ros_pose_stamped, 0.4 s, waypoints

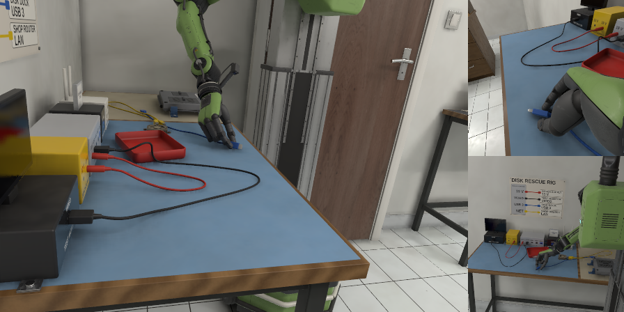R 304 -386 15, 32 50 -81, 77 -63 -8, 6, tips 13 32 124, 16 62 125, 6 44 74, -10 40 66. Base. Camera 1098 -663 268, -89 32 -33, 31 95 10
pose: {position: {x: 0.3040, y: -0.3863, z: 0.0153}, orientation: {x: -0.863, y: -0.398, z: -0.261, w: 0.167}}
gripper: {position: 0.0060}
thumb: {thumb_x: 0.0126, thumb_y: 0.0315, thumb_z: 0.1243}
index: {index_x: 0.0159, index_y: 0.0615, index_z: 0.1251}
middle: {middle_x: 0.0062, middle_y: 0.0436, middle_z: 0.0741}
ring: {ring_x: -0.0099, ring_y: 0.0402, ring_z: 0.0663}
base: {forward: 0.0000, left: 0.0000, turn_left: 0.000}

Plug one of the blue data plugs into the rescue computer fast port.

pose: {position: {x: 0.3017, y: -0.3859, z: 0.0199}, orientation: {x: -0.863, y: -0.399, z: -0.255, w: 0.176}}
gripper: {position: 0.0070}
thumb: {thumb_x: 0.0150, thumb_y: 0.0287, thumb_z: 0.1244}
index: {index_x: 0.0154, index_y: 0.0646, index_z: 0.1251}
middle: {middle_x: 0.0059, middle_y: 0.0437, middle_z: 0.0740}
ring: {ring_x: -0.0100, ring_y: 0.0402, ring_z: 0.0654}
